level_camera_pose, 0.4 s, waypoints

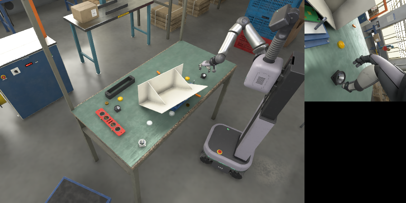R 441 1018 1291, 15 96 22, -84 0 55, 58, tips 13 5 104, 20 75 105, 5 75 105, -8 34 56. Base. Camera 1915, 1 74 68, 100 -1 0
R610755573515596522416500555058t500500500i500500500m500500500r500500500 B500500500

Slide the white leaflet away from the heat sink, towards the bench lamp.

R609749565518591538405506531044t500510500i500494500m500494500
